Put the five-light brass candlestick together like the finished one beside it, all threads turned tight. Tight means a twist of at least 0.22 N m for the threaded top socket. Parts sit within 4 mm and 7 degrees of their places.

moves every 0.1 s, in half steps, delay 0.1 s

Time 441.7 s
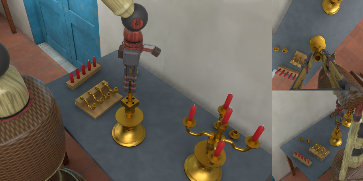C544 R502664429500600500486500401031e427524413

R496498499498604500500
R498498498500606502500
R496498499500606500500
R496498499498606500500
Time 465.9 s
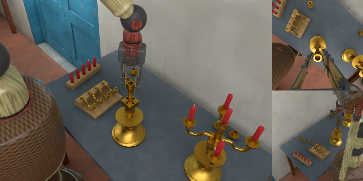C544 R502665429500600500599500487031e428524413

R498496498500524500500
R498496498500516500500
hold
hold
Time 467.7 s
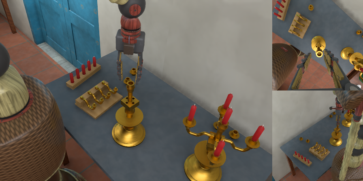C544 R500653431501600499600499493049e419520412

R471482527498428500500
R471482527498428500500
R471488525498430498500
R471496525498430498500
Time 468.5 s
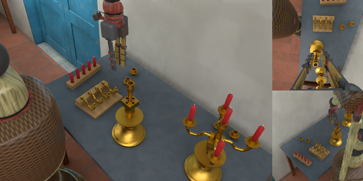C544 R487651445507600496547500588028e407517413

R471538525499430496500
R473546527501428496500
R473556527503428495500
R473564527503428495500
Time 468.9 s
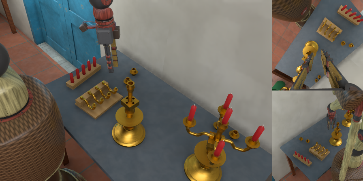C544 R482661451512599500494501600028e409519415

R473568527503430493500
R471568525505430493500
R471562525507432494500
R472556523505434497500
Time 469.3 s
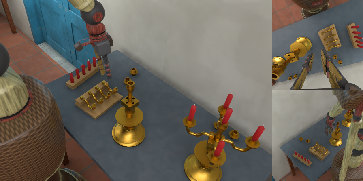C544 R476676457514599509444501583028e415523420

R476550522505438497500
R476546522507440496500
R476542522507440496500
R474540522508438498500
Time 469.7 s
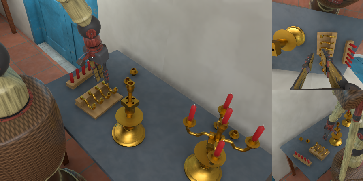C544 R470688463510598518412501548028e418531422

R473538527510434500500
R473538527510432500500
R473534527512430499500
R471530527513428501500
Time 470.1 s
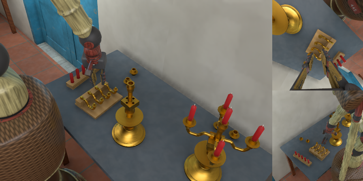C544 R465696468502597525400500507028e418540421

R471528527511428502500
R471530525509428504500
R471532525510428506500
R473534525510434506500
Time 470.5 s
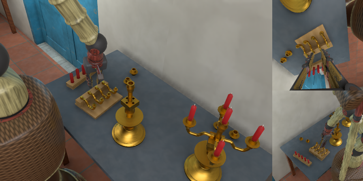C544 R458704475483595528415499448028e423553426

R481534515507454503500
R487530507504474501500
R494520501502488502500
R496510499502494500500
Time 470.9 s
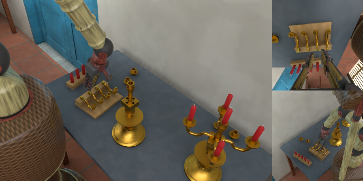C544 R455712478472593524435500424028e428559430

R500502498
R499500496500500500500
hold
hold
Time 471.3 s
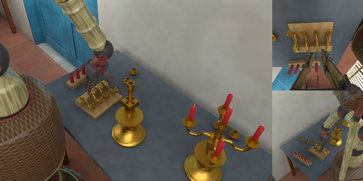C544 R454713478472593524436500423028e429560431

hold
R500496498
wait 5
R502498498
hold
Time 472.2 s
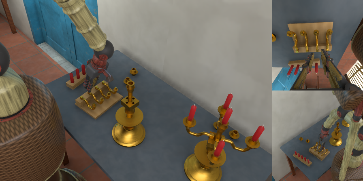C544 R455713478472593524436500423028e429560431

hold
hold
R499514496e516512509
R501532496e531520518
R502540498e532526522
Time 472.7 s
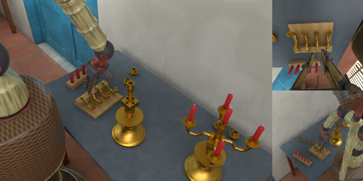C544 R455716478471593523436500423028e432562432

R502538500
R498534498
R499526496502500498472
R499516496
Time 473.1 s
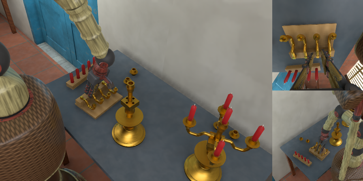C544 R455724478471593523436499423028e435566435

R499506496500500500500
hold
R500496500
hold
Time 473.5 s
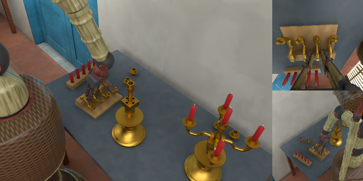C544 R455726478472593523436500423028e436568435

hold
hold
hold
hold
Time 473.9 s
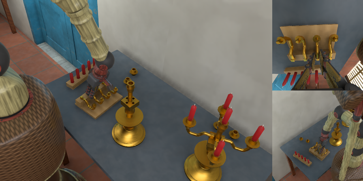C544 R455726478472593523436500423012e436568435

R500484498
R500470498
R500464498
R499460496
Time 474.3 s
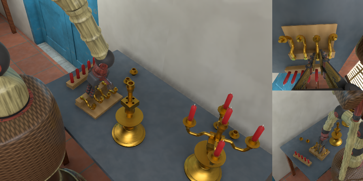C544 R455722478472593523436500423011e434565434

R501446494
R504432483497500497500
R510434453489500488500
R517440422483502481500
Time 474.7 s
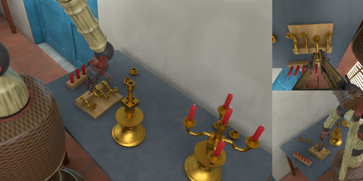C544 R456713477473594523436500424011e430558431

R522448407481502478500
R525450402479502478500
R529454403479502480500
R536454406482502484500
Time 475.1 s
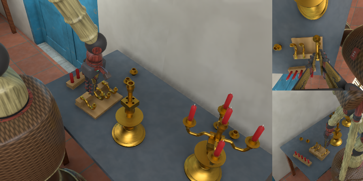C544 R460701459488599512434501425011e419545421

R543454408485502487500
R545456410488504490500
R550456411490504494500
R552458412
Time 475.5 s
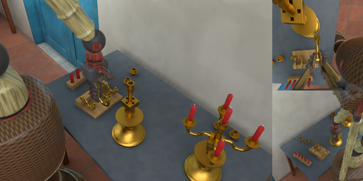C544 R470690436499600502432501426011e412537412

R559456417498502498500
R564456422500504500500
R573458432503504505500
R582458447506504509500e556506485
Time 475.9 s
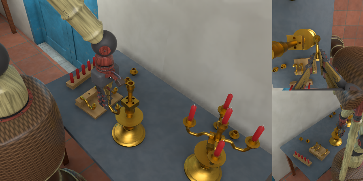C544 R481682421499600502431501428011e413535409

R593462469511506514500e579516486
R596466491519506518500e599524486
R593472514523504521500e608532488
R580480527523504519500e601540492
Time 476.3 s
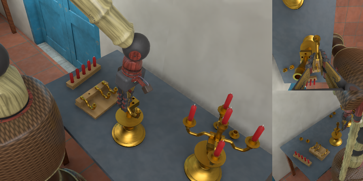C544 R500674414488599512428500430011e430538405

R538496530515502513500
R498506527
R480504521502502498500
R484498512
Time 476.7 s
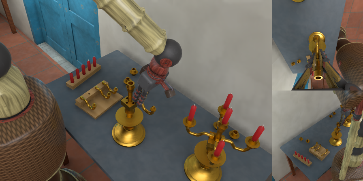C544 R510674420478595523427499431011e442543405

R493500506
hold
hold
hold
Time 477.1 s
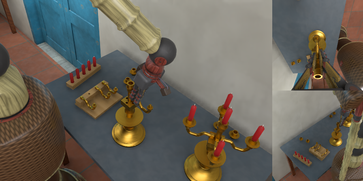C544 R509675421478595523427500432011e442543405

R496494499500500500500
hold
hold
hold
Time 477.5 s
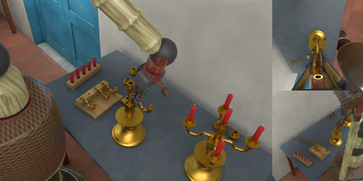C544 R509674421478595523427500432011e442543405

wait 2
R496496501
hold
R495496503
R495496503
hold
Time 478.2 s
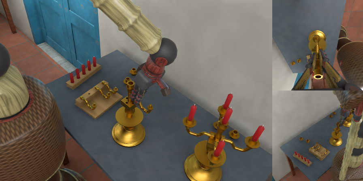C544 R509675422478595523427500432011e442543405

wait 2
R496498501
R497500503502500502500
R497504503
R496506501502500502500
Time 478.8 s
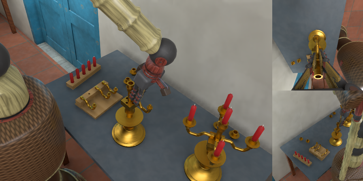C544 R509675422477594524427500432011e443544405

R496508501
R496508501
R496496501
hold
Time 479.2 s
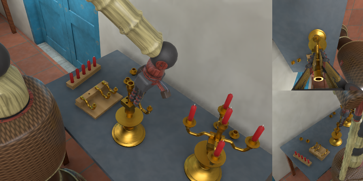C544 R509677422476594525427500432011e444544405

hold
hold
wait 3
R498496498
R500498498
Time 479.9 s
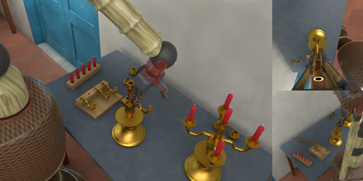C544 R509677422477594525427500432011e444544405

hold
hold
R498498502
R497498503
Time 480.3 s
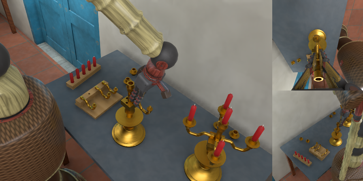C544 R509677422477594525427500432011e444545405

R495498503
hold
R494500499
R493498497
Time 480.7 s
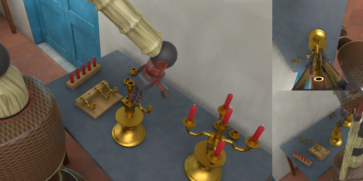C544 R509677422477594525427500432011e444544405

hold
R497498497
R500498498
hold
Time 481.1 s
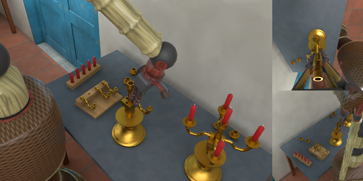C544 R508677422477594525427500432011e444544405

R500498502
R501498504
hold
hold
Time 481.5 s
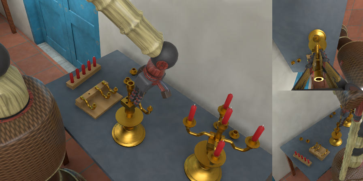C544 R509677422476594525427500432011e444545405

hold
R498500500
R496506501
R496510501
R498496500
hold
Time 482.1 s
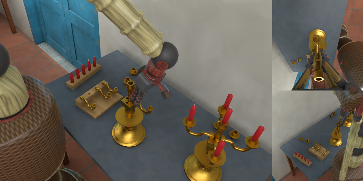C544 R509677422476594526427500432011e445545405

hold
hold
hold
hold
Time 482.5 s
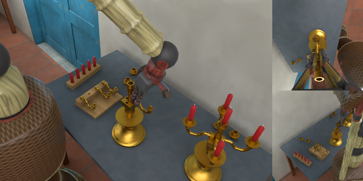C544 R509677422477594525427500432011e444544405

R496492501
R496488501
R498486500
R498490500
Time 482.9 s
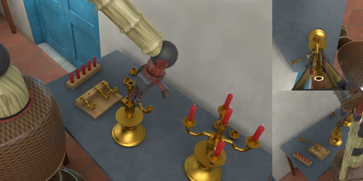C544 R509676422477594525427500432011e444544405

hold
hold
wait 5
R498498498
R497502497
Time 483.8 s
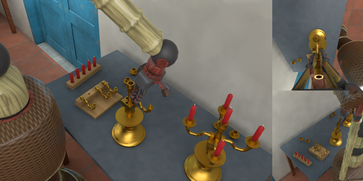C544 R509675422477594525427500432011e444544405

R495506497502500500500
R496508499
R496508501500500500500
R496496501
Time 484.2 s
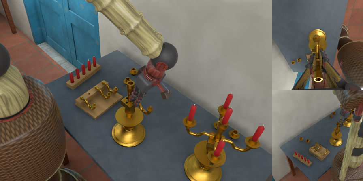C544 R509677422477594526427501432011e444545404

hold
hold
hold
hold
hold
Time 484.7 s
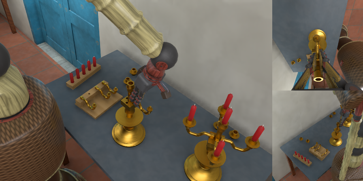C544 R509677422477594526427500432011e444545404

R498496500
hold
R500498502
R498498502
R496500501
R494498501
